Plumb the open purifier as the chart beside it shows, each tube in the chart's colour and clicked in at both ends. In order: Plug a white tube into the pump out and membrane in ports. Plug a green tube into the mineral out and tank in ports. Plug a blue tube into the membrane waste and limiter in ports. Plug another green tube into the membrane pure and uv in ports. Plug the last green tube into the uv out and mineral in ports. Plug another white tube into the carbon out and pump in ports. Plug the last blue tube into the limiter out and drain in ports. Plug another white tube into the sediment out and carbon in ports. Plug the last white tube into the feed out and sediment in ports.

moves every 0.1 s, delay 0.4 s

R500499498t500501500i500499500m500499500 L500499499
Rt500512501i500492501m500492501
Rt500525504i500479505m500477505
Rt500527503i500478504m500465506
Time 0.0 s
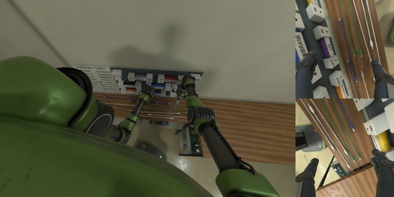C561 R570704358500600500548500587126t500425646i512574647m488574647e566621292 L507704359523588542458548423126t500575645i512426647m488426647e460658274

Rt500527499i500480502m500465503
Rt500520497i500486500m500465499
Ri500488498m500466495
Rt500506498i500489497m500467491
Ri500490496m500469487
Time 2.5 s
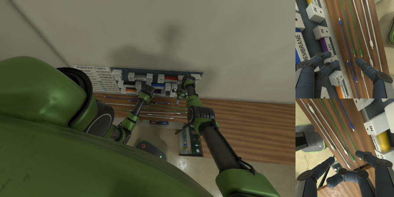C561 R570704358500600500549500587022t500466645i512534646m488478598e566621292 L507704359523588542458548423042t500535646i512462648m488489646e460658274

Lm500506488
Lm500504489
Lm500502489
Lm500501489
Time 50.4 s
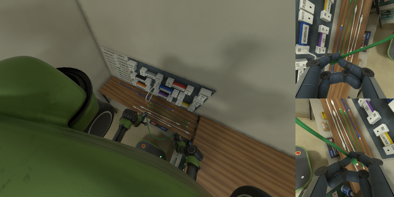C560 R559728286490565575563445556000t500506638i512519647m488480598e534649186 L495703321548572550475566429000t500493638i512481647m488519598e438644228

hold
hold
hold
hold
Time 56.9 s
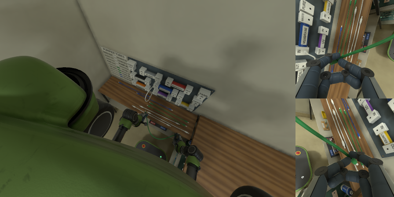C560 R560728285490565575562445556000t500506638i512519647m488480598e535649185 L495703320548572550475566429000t500493638i512481647m488519598e439644227

hold
R506495510503498501500 L507494501501503498500
R512490521507495502500 L515488502501507495500
R520484533511492504500 L524481504502512492500
R526479540514490505500 L530477506503515489500
R530474543516489506500 L536475508503517487500
R532469542518489507500 L539475509503518486500
R532466538520489507500 L542476510503519485500
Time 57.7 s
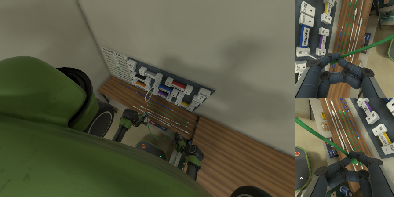C560 R562726290486561578561443555000t500506638i512519647m488480598e535651190 L499700321553570547473567431000t500493638i512481647m488519598e439645228

R531463532521489508500 L544477511502519485500
R530462527522489508500 L546479512502519485500
R529461523522490508500 L548481514501518485500
R528461521522490508500 L550483516500518485500
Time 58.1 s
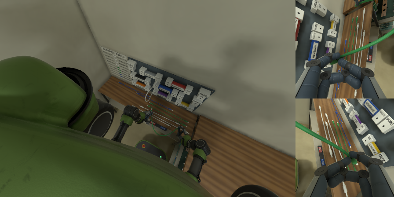C560 R570718301474547584559439552000t500506638i512519647m488480598e541656203 L509694323568561540471572437000t500493638i512481647m488519598e442648234

R526461520522490508500 L553484517500518485500
R524460521522490508500 L556484518500517486500
R522460521522491508500 L558484519499517486500
R520460521522491508500 L560484519499517486500
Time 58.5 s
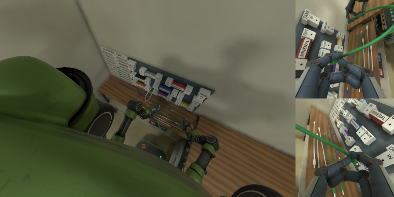C560 R579706310461524589559433544000t500506638i512519647m488480598e550658214 L524687326584549525471578445000t500493638i512481647m488519598e446654246

R519460521522491508500 L561484520498517486500
R518462520521491507500 L559484520499516487500
R518464519519492507500 L555485521499515488500
R518470519516493506500 L547487522499512490500
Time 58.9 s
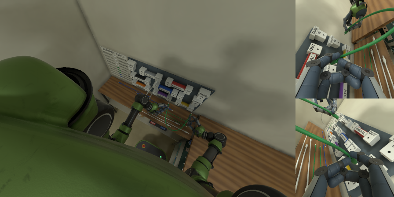C561 R587692318450496586562428533000t500506638i512519647m488480598e561658223 L544681332594533506474582450000t500493638i512481647m488519598e453658263

R517476519512494505500 L539490523499510493500
R515484519507495503500 L528493522
R512490518 L519496520500503498500
R508495513 L511497513
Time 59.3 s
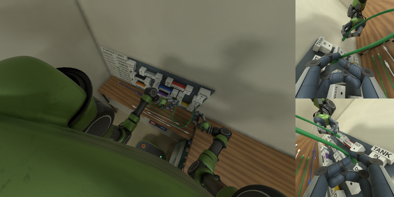C561 R592680324444474578565427523000t500506638i512519647m488480598e571656232 L562677338597520490477585453000t500493638i512481647m488519598e464657280

R503497507501500500500 L505498507
L501499502
hold
R499499499
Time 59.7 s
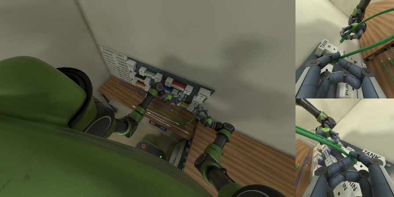C561 R597676329441468574566428521000t500506638i512519647m488480598e579652238 L569675345597517484478586453000t500493638i512481647m488519598e470655290

hold
hold
hold
R498499499 L498499499
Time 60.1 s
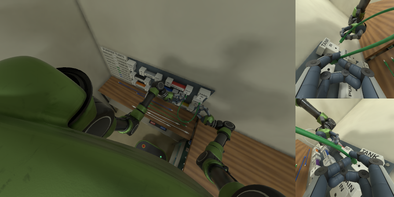C561 R597676330441468574566428521000t500506638i512519647m488480598e580652239 L570675345597517484478586453000t500493638i512481647m488519598e471655291

L497498499
R497499499
hold
hold
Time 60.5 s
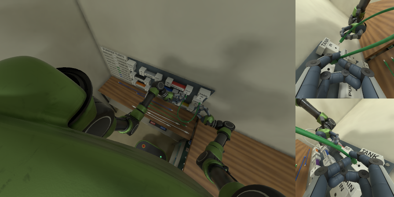C561 R597676330441468574566428521000t500506638i512519647m488480598e580652239 L570675345597517484478586453000t500493638i512481647m488519598e471655291

hold
hold
hold
hold
hold
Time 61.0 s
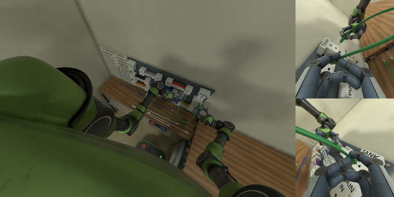C561 R597676330441468574566428521000t500506638i512519647m488480598e579652239 L570675346597517484478586453000t500493638i512481647m488519598e471655291

hold
hold
hold
hold
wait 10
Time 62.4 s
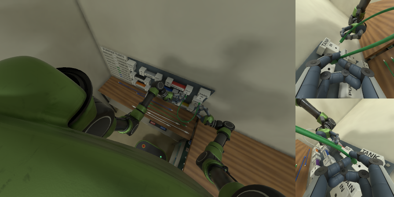C561 R597676330441468574566428521000t500506638i512519647m488480598e579652239 L570675346597517484478586453000t500493638i512481647m488520598e471655291

hold
hold
hold
hold
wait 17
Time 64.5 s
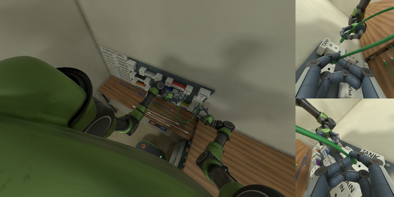C561 R597676330441468574566428521000t500506638i512519647m488480598e579652239 L570675346597517484478586453000t500493638i512481647m488520598e471655291

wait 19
R497499497 L497499497
R494499494499501500500 L495499494
R492499491 L493500492
R491498491499502500500 L493500491
R493498493 L494499493
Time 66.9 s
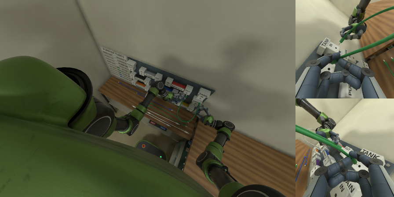C561 R597676330441468574566428521000t500506638i512519647m488480598e579652239 L570675346597517484478586453000t500493638i512481647m488520598e471655291

hold
L498499498
hold
hold
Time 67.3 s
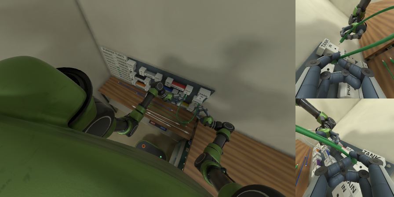C561 R595676328442468575566428521000t500506638i512519647m488480598e576654236 L568675343597517485478586453000t500493638i512481647m488520598e469656288

hold
hold
R500499502 L501499501496497502500
R502499505 L503499503491494504500
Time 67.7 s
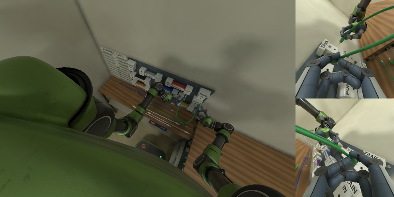C561 R594676327443468576566428520000t500506638i512519647m488480598e575654235 L568675343597517485478586453000t500493638i512481647m488520598e469656288

R504499508 L506498505487491507500
R504499509501501500500 L506498506486490507500
R503499507 L505498504490492506500
L502499502
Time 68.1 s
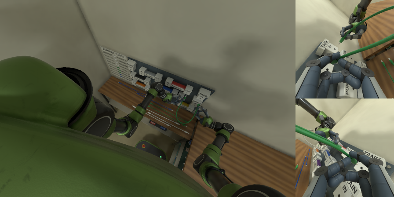C561 R595676328443468576566428520000t500506638i512519647m488480598e576654236 L568675344597518487478583448000t500493638i512481647m488520598e469656288

R500499500500500500500
R499499499
hold
hold
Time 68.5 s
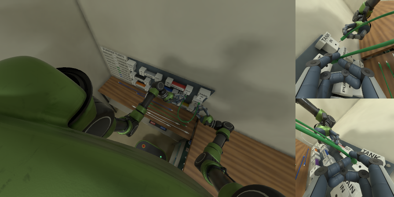C561 R596676330443468576567428519000t500506638i512519647m488480598e577653238 L570675345597523493477575438000t500493638i512481647m488520598e470656289

hold
R499499500
R500499505 L500499502
R502499510500501500500 L501499504
R504499514 L503499507
R505499515 L504500510
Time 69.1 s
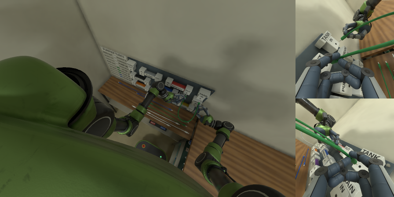C561 R596676331443468576567428519000t500506638i512519647m488480598e578653238 L570675345597524493477575438000t500493638i512481647m488520598e470656289

R506499514 L505499511
R505499511 L505499510
R503499507 L503499507
hold
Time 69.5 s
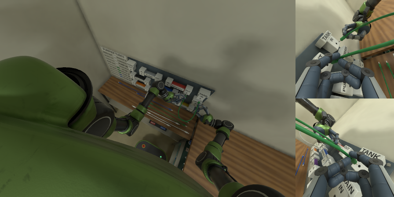C561 R597676334444468576567428519000t500506638i512519647m488480598e580652241 L571675347597523493477575438000t500493638i512481647m488520598e472655291

R500499501 L500499501500499500500
hold
hold
Rt500501499
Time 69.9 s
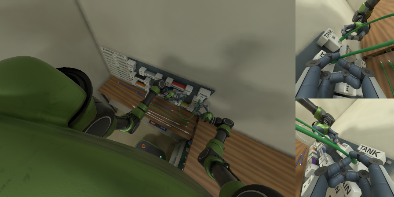C561 R599676337444468576567428519000t500506638i512518647m488480598e582650243 L572675350597523493477575438000t500493638i512481647m488520598e473654293

Rt500502498
R500499502t500503497 L500499501
R502499504t500508495 L501499504
R504499506t500512492 L503498507
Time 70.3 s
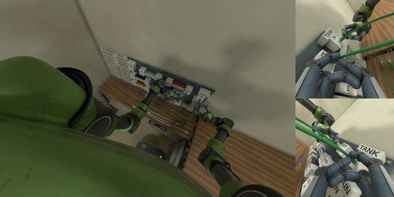C561 R599676337444468576567428519000t500506638i512518647m488480598e583650244 L572675350597523493478575438000t500493638i512481647m488520598e473654294

R506499509t500517490 L505499511
R507499513 L507499514
R508499516 L508500515
R508500516 L508499517
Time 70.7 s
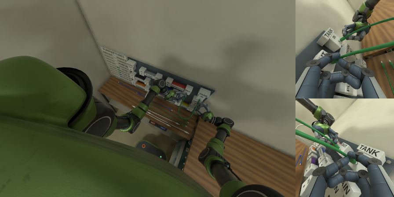C560 R599676338444468576567428519000t500502639i512515646m488479598e583650245 L573675351597524493478575438000t500493638i512481647m488520598e474654295

R509499519t500507497 L509499518
R509500519t500510495 L509500519t500499497
Rt500514493 Lt500497495
R506501516499501500500t500519490 Li500525487
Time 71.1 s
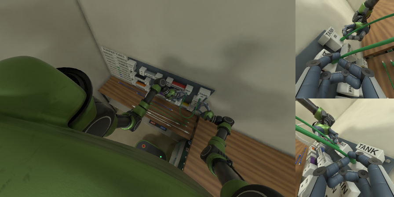C560 R601676341443467576567428519000t500503638i512515646m488479598e587648249 L574674354597523493477575438000t500494638i512482647m488520598e476653299

Rt500523486 Lt500493495i500521488
Rt500527483
hold
hold
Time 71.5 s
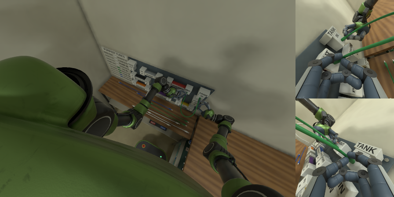C560 R603675344443467575567428519000t500501639i512514645m488479598e590646253 L576674358597523493477576439000t500501639i512489644m488521598e478652303

R503499509 L501503503
R497499499 L495503492
R494499494 L493503488
L493503488
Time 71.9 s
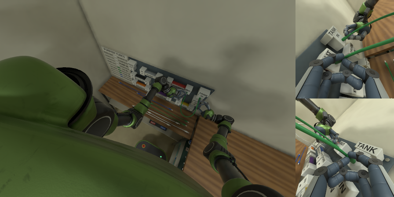C560 R603676344443467575567428519000t500504640i512516645m488480598e590646253 L576674358597523493478576439000t500502639i512490644m488522598e479652304

R496498497 L495502492
R498497500 L497501496t500493496
R499497501 L498500498i500522488
hold
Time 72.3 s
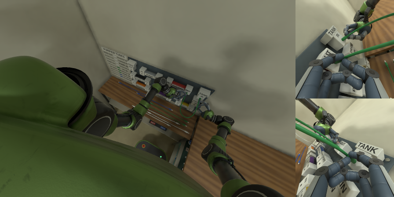C561 R601676340444468576567428519000t500506639i512518646m488481599e585649246 L574674354597523494478575438000t500501639i512489644m488522598e475653296

R499498501 L498501498
hold
hold
Rt500519487i500476490
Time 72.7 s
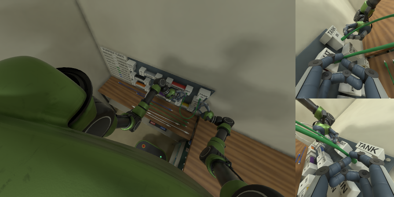C561 R600676339444468576567428519000t500506639i512519646m488481599e584649245 L574674353597523494478575438000t500500639i512488644m488522598e474653296

Rt500487504i500518500
Rt500477506i500519499
Rt500472506i500518498
Rt500481503i500516498
Rt500504499i500503500
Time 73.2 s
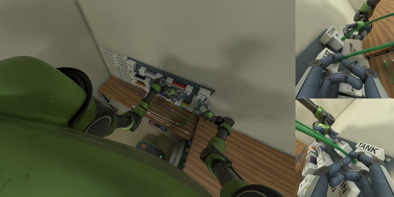C561 R600676339444468576567428519000t500506639i512519646m488481599e584649245 L574674353597523494478575438000t500500639i512488644m488522598e475653296

Rt500514498i500497502
Rt500515497i500494502
Rt500509498i500495502
Rt500505499
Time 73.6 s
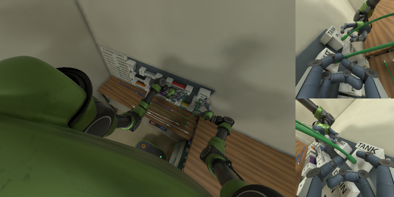C561 R600676340444468576567428519011t500481645i512539644m488478598e584649245 L574674353597523494478575438000t500500639i512488644m488522598e475653296

hold
Ri500499500
hold
hold
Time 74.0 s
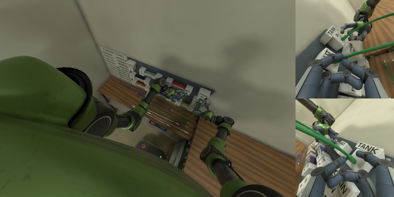C561 R600676340444468576567428519000t500497642i512534647m488478598e584649245 L574674353597523494478575438000t500500639i512488644m488522598e475653296

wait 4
Lt500509505i500482500
Lt500515507i500483499
Lt500520509i500485497
Lt500504502i500480499
R499499499 Lt500489496i500488502
R499499499 Lt500483494i500493504
Lt500486495i500500503
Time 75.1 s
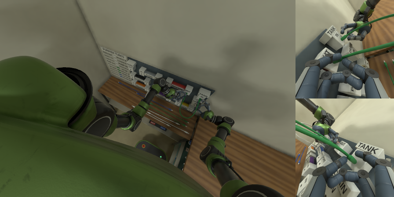C561 R600676340444468576567428519000t500498642i512533647m488479598e584649245 L574674353597523494478575438000t500510644i512477644m488522598e475653296

Lt500492497i500502502
Lt500495498
hold
Lt500497498
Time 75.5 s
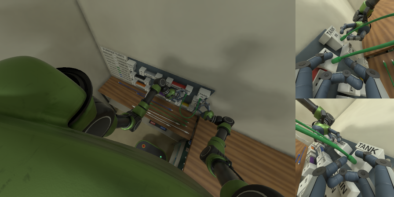C561 R601676340444468576567428519000t500498642i512533647m488479598e584649245 L574675353597524494478575438000t500503642i512463645m488522598e475653296

hold
hold
R501500493 L492497498
R503502485 L485496496
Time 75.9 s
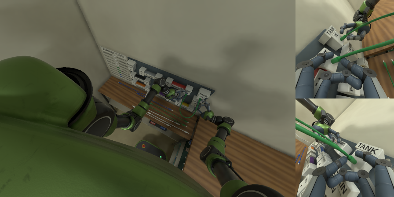C561 R600676340444468576567428519000t500498642i512533647m488479598e584649245 L574675353597524494478575438000t500498640i512465646m488521598e475653296

R502504475 L476496489
R499507467498501499500 L470498482500499501500
R492514461495502498500 L464503473500497502500
R484522458492504497500 L460510467500495504500
R476533459487506496500 L456518464500492507500
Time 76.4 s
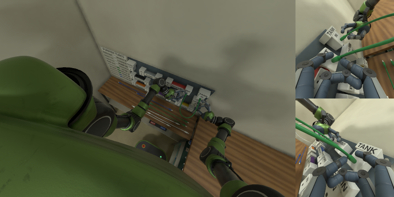C561 R601676336444468576567428519000t500498642i512533647m488479598e584650243 L570674352597524494478575438000t500498639i512465646m488521598e473654294

R470540463483508495500 L452526463499490509500
R464545468480509494500 L449531464500488511500
R459547472478510493500 L447534464500486512500
R453546474477510492500 L446535465500485513500
